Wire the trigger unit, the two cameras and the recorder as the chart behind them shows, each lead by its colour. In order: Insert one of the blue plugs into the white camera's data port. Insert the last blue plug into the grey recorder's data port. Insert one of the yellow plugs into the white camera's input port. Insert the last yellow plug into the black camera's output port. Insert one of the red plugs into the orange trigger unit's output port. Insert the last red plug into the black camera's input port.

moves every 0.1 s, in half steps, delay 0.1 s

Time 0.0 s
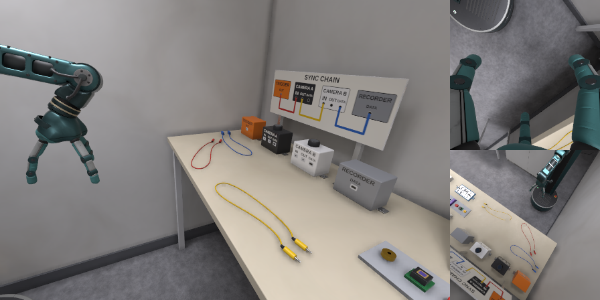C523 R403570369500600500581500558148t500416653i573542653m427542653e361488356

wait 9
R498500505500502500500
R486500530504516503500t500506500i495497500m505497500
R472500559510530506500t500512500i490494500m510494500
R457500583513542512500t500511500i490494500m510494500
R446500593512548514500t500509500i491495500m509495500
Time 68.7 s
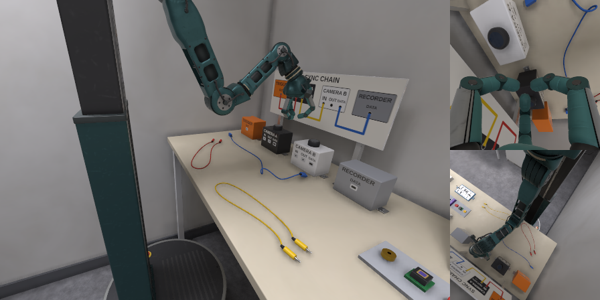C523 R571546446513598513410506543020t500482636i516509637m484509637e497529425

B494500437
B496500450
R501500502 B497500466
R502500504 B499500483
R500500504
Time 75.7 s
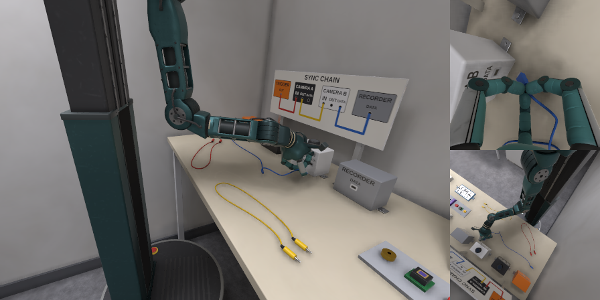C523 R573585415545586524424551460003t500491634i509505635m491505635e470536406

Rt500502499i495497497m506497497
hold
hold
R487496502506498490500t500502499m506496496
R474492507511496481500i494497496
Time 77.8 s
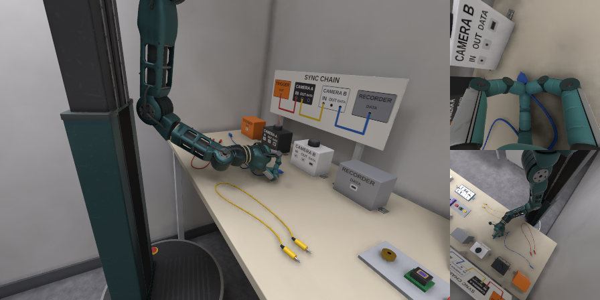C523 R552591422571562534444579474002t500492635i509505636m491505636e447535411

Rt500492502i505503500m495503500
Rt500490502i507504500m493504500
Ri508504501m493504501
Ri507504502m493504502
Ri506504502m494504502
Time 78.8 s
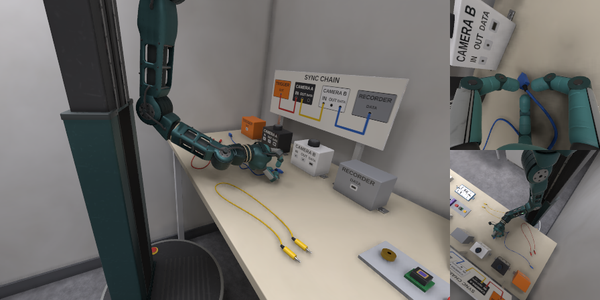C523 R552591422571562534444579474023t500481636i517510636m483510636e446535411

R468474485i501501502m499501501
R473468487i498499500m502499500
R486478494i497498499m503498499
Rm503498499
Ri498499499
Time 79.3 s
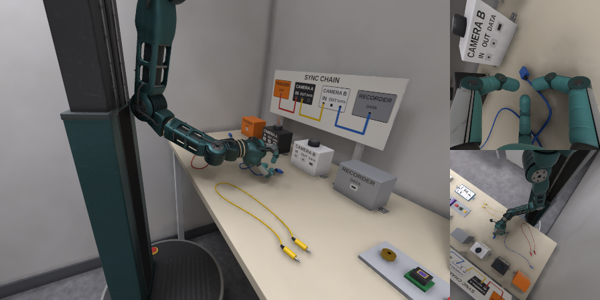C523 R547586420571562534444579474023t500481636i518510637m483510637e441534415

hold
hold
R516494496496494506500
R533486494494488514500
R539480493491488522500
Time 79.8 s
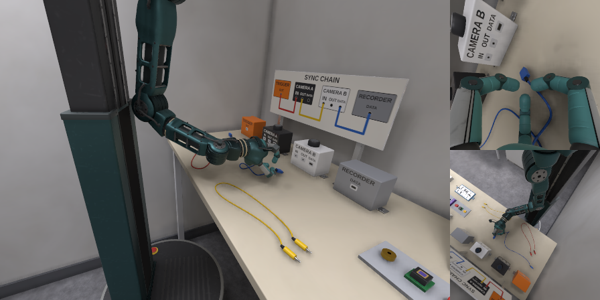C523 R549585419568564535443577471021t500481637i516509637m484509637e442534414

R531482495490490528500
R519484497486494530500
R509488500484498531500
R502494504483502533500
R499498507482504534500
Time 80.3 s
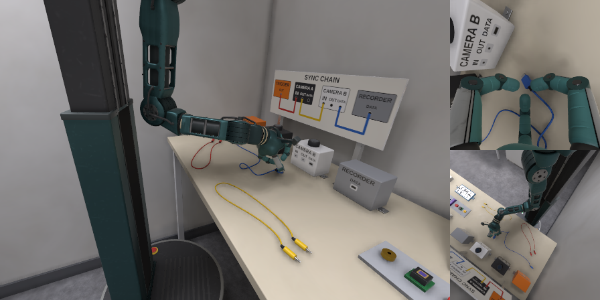C523 R554582418548582530428557460021t500481637i516509637m484509637e450536411

R497502511480506535500
R493504513481508532500
R493502513482510527500
R492502511484508522500
R496500505490506512500
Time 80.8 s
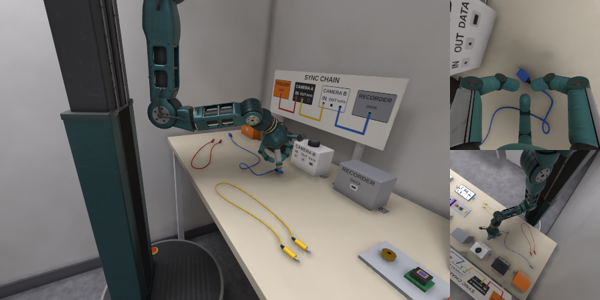C523 R552582421525596513414529458021t500481637i516509637m484509637e456536407

hold
hold
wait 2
R498502501
hold
hold
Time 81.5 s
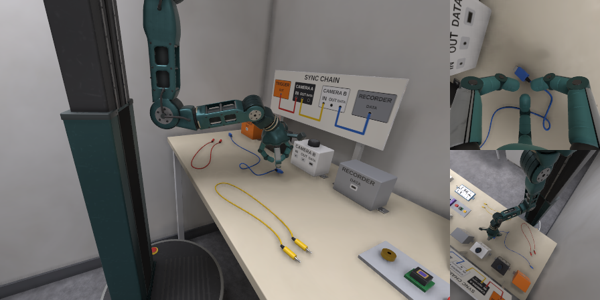C523 R552583421522597510412524459021t500481637i516509637m484509637e458537407

hold
R506512504496496506500
R513528507494492510500
R513532504496492509500
R508530503
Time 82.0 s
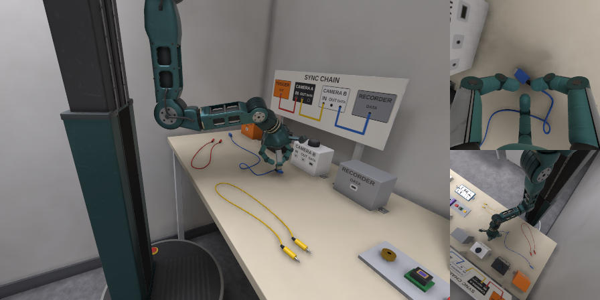C523 R553586422517598508413519455021t500481637i516509637m484509637e461537407

R503522501
R500516500
hold
R500502500
hold
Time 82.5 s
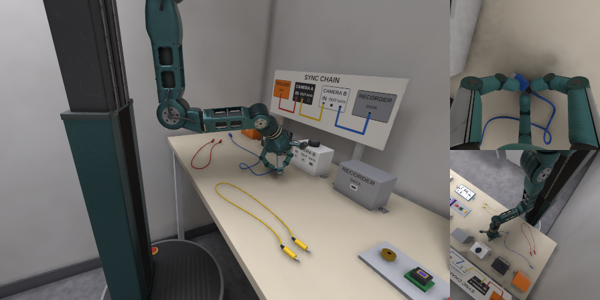C523 R553591422516598509413519454021t500481637i516509637m484509637e463537407

hold
R500502500t500502500i497498500m503499500
Rt500504500i495497500m504497500
R500504500t500505500
Rt500504500i495497500m505497500
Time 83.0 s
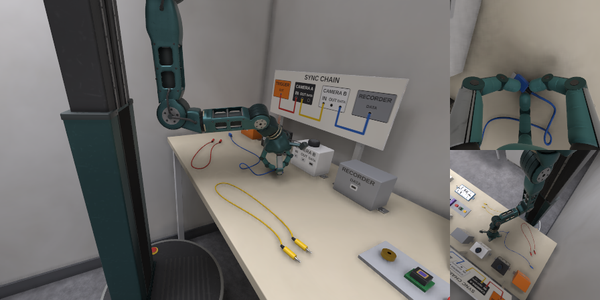C523 R553591422517598509413519454015t500484637i513508637m486508637e463537407

Rt500504500i495497500m505497500
Rt500504500i495497500m505497500
Rt500504500i500500499m505497499
Rt500505500m501500499
Rt500505500
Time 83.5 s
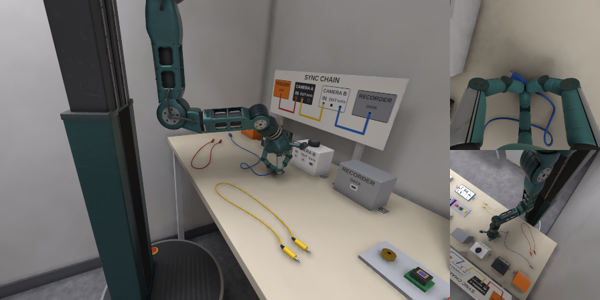C523 R554591422517598509413519454005t500490637i510506638m490506638e463537407

Rt500505500
R500500500t500500499i497499498m504498497
R500490500t500500498i495497497m507496496
R500480500t500502496i492496495m509495494
R500472500
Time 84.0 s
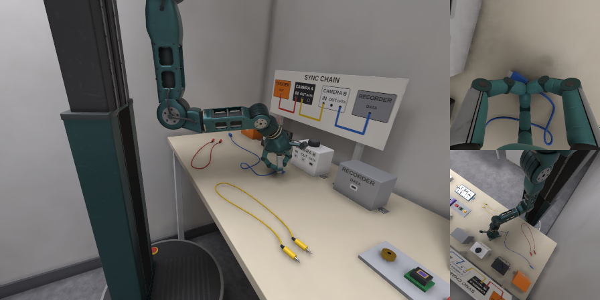C523 R553590422516598509413519454000t500493635i508505635m493504636e463537407

R500480500t500504498m507496495
R500490500i495497497
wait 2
Rt500502499i497498498m505497497
Rt500501500i499500500m503499499
R501506502t500500499m502499499
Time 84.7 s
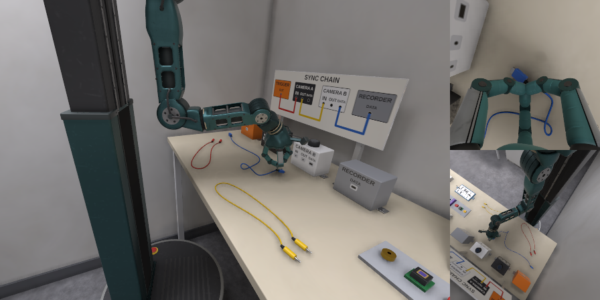C523 R553587422517598509413519454000t500493635i507504635m493504636e463537407

R501512502t500500499m502499498
R501514502t500501499
R500514500
R500510500
hold
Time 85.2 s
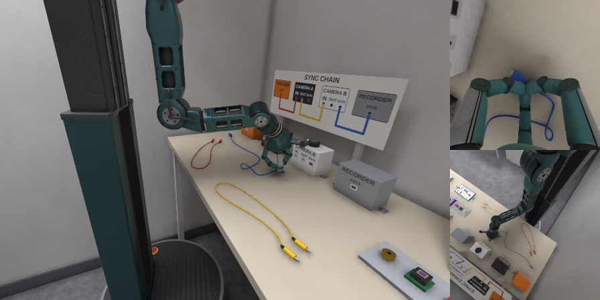C523 R554590422516598509413519454000t500492636i508504636m493504636e463537407

Rm503498498
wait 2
Rt500499500i501500500m500500499
Rt500494501i505503501m495503500
Rt500490501i508504501m492505500
hold
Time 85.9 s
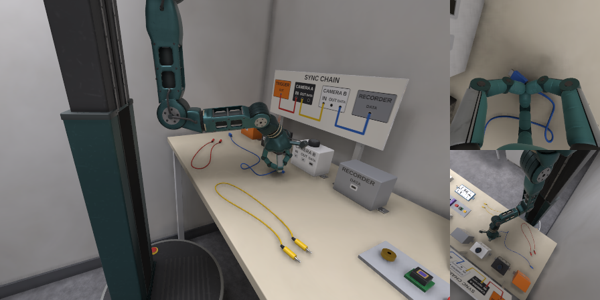C523 R554590422516598509413519454003t500491636i509505636m492505636e463537407

Rt500495500m495503500
hold
hold
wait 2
R500494500
R496476500499500498500
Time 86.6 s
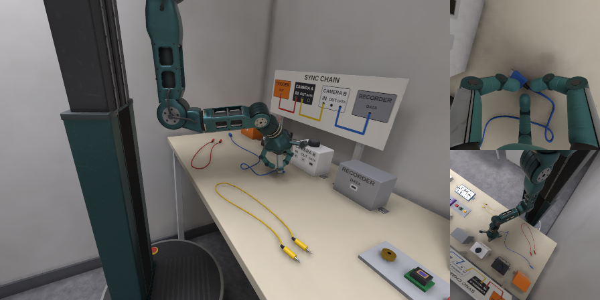C523 R554590422516598509413519454019t500482636i515509637m484509636e463537407

R495476498
hold
hold
hold
hold
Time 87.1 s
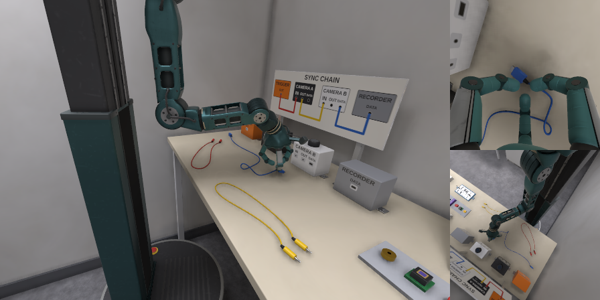C523 R553586422517598508413519454019t500482636i515509637m484509636e462537407

hold
R508504503505500493500
R513510504508502489500
R511516503506502490500
R506516504
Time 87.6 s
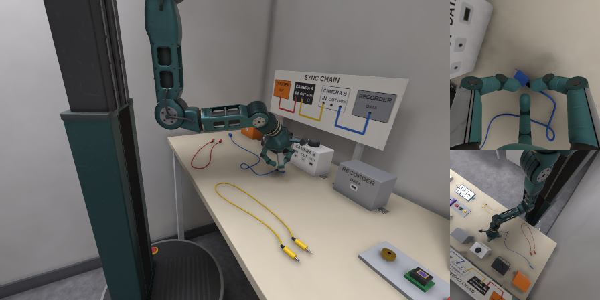C523 R555588423522597511414525456019t500482636i515509637m484509636e461537407

R503516501
R501514502
hold
R500502500
hold
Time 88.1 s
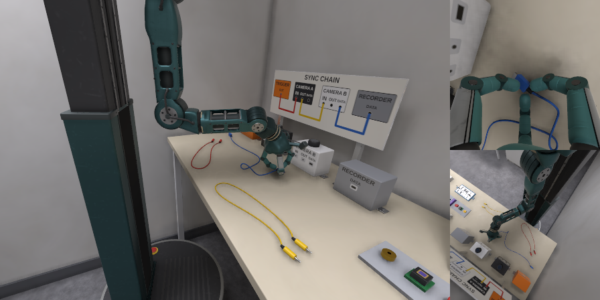C523 R555591423523597512414526456019t500482636i515509637m484509636e461537407

hold
R500502500t500505500i495497500m504498500
hold
R500502500t500505500m504498500
Rt500504500i495497500m504498500
Rt500504500i495497500m504498500
Rt500504500m504497500
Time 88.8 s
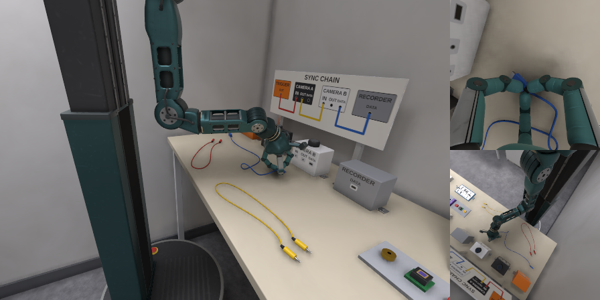C523 R555591423523597512414526456009t500488636i511506637m488507636e461537407

Rt500500499i498499498m502499499
Rt500501498i496498495m504498495
R500502500t500502498i494497494m506497494
hold
R500500500i493496495m507496495
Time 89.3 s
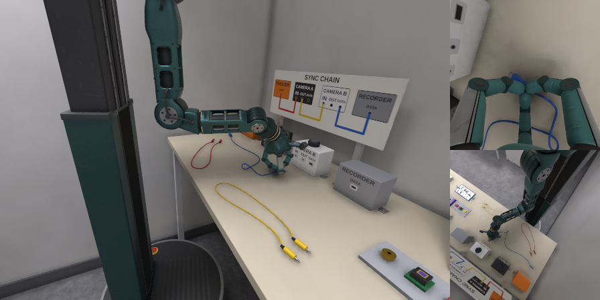C523 R555591423523597512414526456005t500490635i509505637m490506636e461537407

R500490500i493496494
R500480500t500502499i494497495m506497496
R500468500
R500462500t500502499i494496495
R500474500
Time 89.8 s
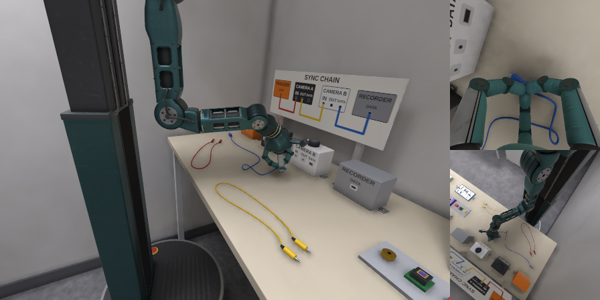C523 R555588423523597512414526456003t500492634i508505636m490506636e461537407

R500490500
hold
Rm506496496
R501498497502500499500i493496495
R503494485507502492500
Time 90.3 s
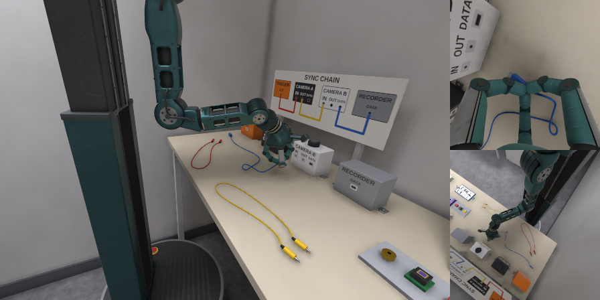C523 R555584423523597512414526456002t500493634i508505636m490506636e461537407

R510490470514506484500m507496495
R519488463519508477500
R528486463521510471500t500502500
R536488466520510469500
R542492472519510472500
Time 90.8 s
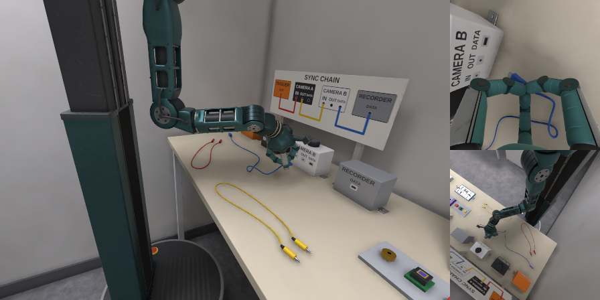C523 R559582417538590522417544464002t500493634i508505637m490506636e458537408

R549500491513508482500
R551508512
R542510521
R528506515
R513502507
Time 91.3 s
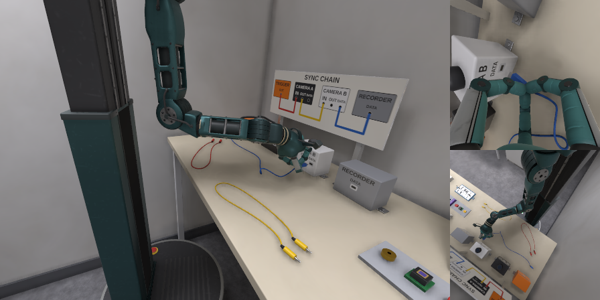C523 R571582415551582528423557473002t500493634i508505637m490506637e464537407

R504500503
hold
hold
R507502505502498499500
R516502510505498497500
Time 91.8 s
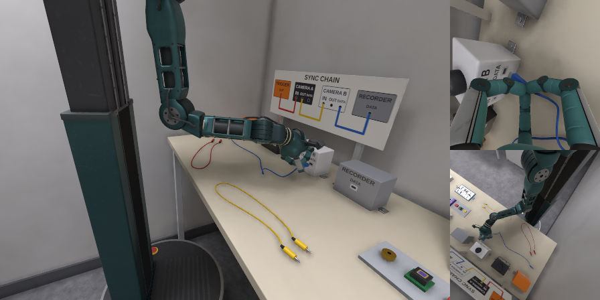C523 R573582416551582527423557473002t500493634i508505637m490506637e465537407

R518504513
R511506512
R505508511
R504506507
R503502505
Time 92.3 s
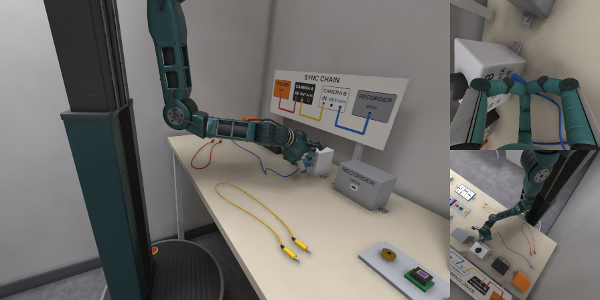C523 R576584419552580530423559474002t500493634i508505637m490506637e468536406

R504500503
hold
hold
hold
R506500504
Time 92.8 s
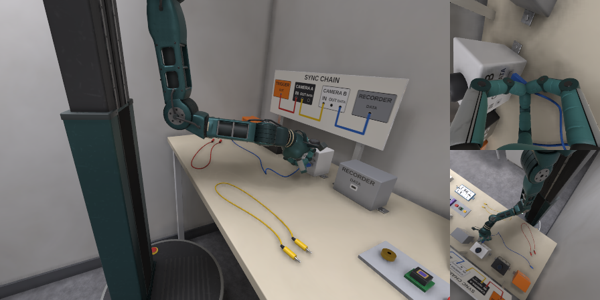C523 R576584420552580530423559474002t500493634i508505637m490506637e469536406

R512498505
R514498506
R517496507
R521496510i492495494
R523494511
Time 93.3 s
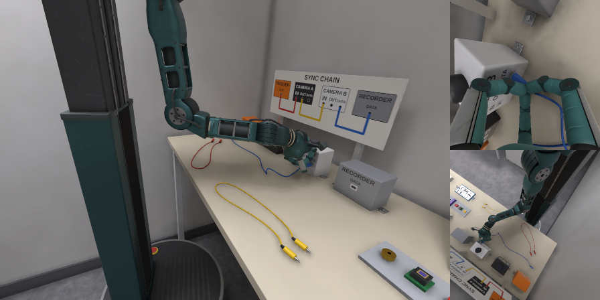C523 R577584420551581530423559474002t500493634i509505637m490506636e470536406

hold
hold
hold
R509500504
R504502503
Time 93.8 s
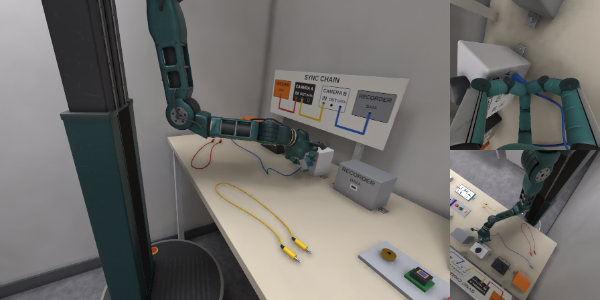C523 R578583420551580530423559474002t500493634i509505636m490506636e471536406

R499504498
R495504498
R494502496
hold
hold
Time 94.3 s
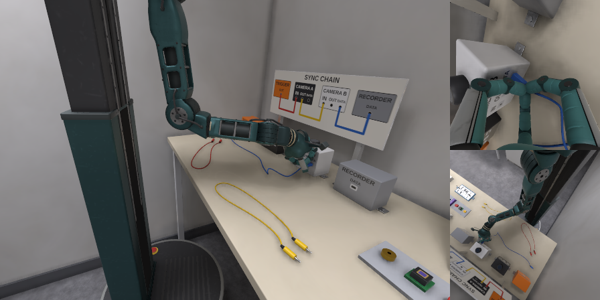C523 R578584420552580530424559474002t500493634i508505637m490506637e470536406

hold
Rt500502499m507496495
R499498498t500500499i495497496m505497496
R496494497t500494501i501501498m499500498
R493488495t500490502i507504499m494503499
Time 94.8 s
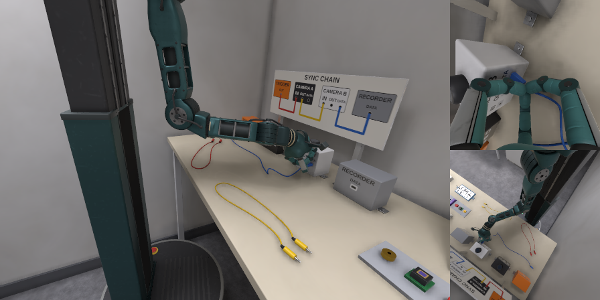C523 R577584420552580530423559474002t500493634i508505637m491505636e470536406

R487478493t500490502i508505500m493504500
R482470491
R469456484
R462448479
R472462485
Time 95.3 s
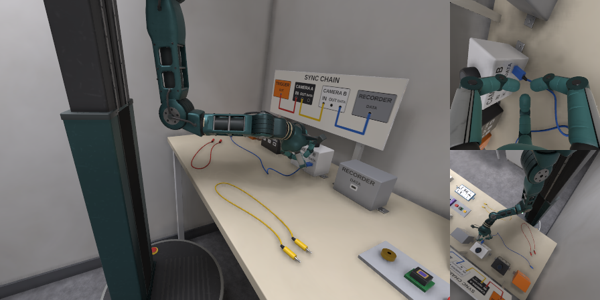C523 R572576417552580530423559474020t500482636i516509636m484509636e465537407

R488484495
hold
hold
hold
hold
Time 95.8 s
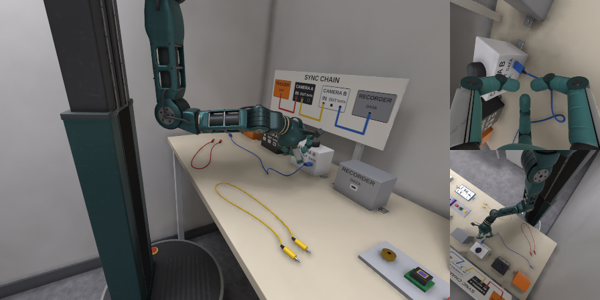C523 R570572416552580530423559474020t500482636i516509636m484509636e462537407

hold
R502498499
hold
hold
hold
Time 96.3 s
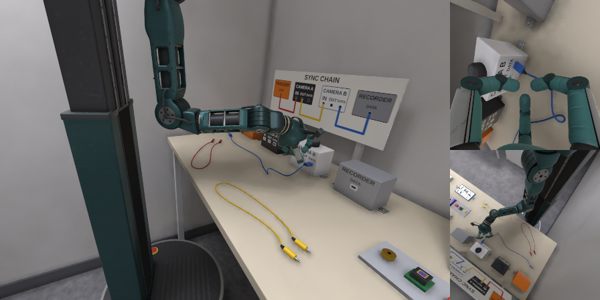C523 R570572416552580530423559474020t500482636i516509636m484509636e462537407

R470504524500490500500
R441508551500480500500
R422508576499472498500
R419506588500466496500
R422506598502460495500
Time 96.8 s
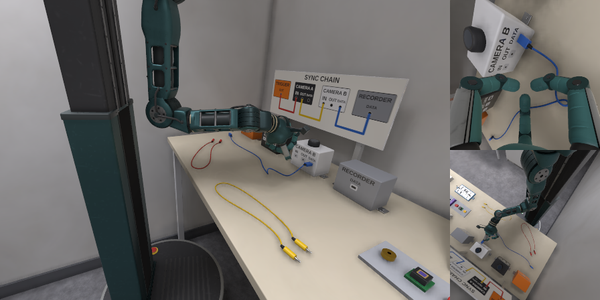C523 R558573427547580536428559463020t500482636i516509637m484509636e455536408

R429504602503458496500
R434504603503456496500
R437504604504456495500
R436504607505454493500
R436504607505454493500
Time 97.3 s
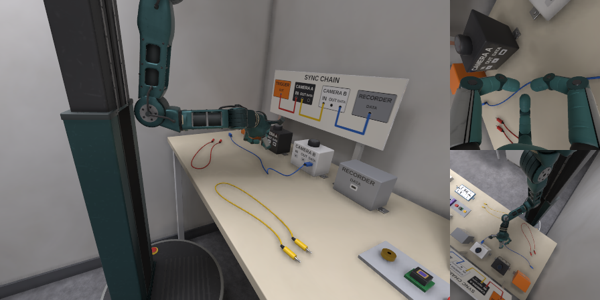C523 R540575454534578553449563441020t500482636i516509637m484509636e446535406

R438504606505456493500
R440506607507456492500
R443510608507456492500
R446512613505456493500
R451516615504458494500
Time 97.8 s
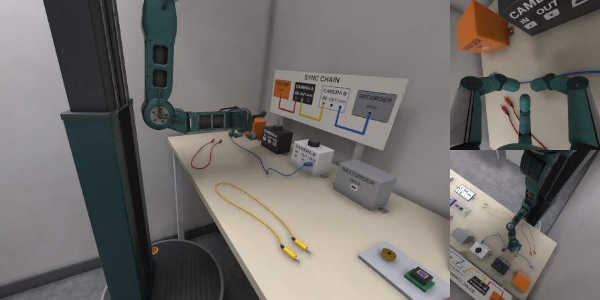C523 R524576482516573566480568430020t500482636i516509637m484509636e451536402

R455520615504458495500
R464526618502462499500
R473530617498466501500
R479530600496472500500
R485526575494480501500
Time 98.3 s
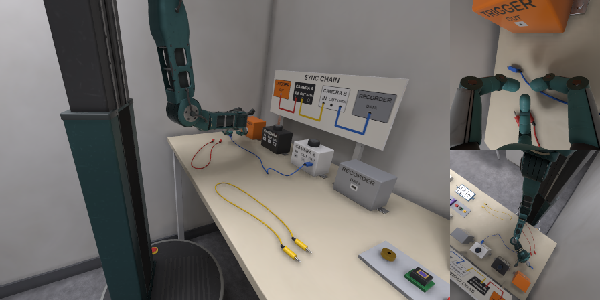C523 R514582511496573568506569427020t500482636i516509637m484509636e469536413

R492516542
hold
hold
hold
hold
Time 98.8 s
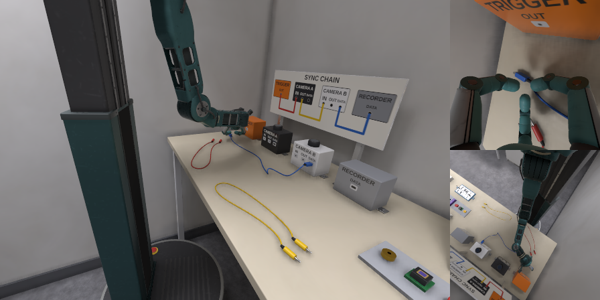C523 R512585519491574566510567426020t500482636i516509637m484509636e476534421

hold
R501502502
hold
hold
hold
R497510515500496500500
